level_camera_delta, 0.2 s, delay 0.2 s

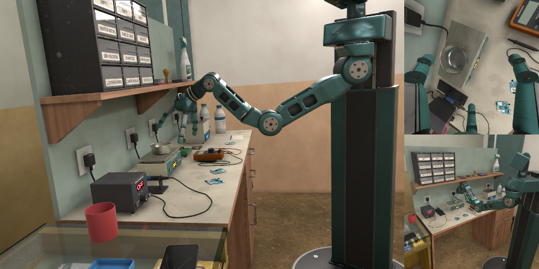R -112 208 1206, -35 93 13, 87 37 -31, 148, tips 0 -84 152, 74 42 153, -73 42 153. Camera 1149, -1 18 98, 100 8 0

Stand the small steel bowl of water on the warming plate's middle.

R528495494500500499500t500501500i500500500m500500500
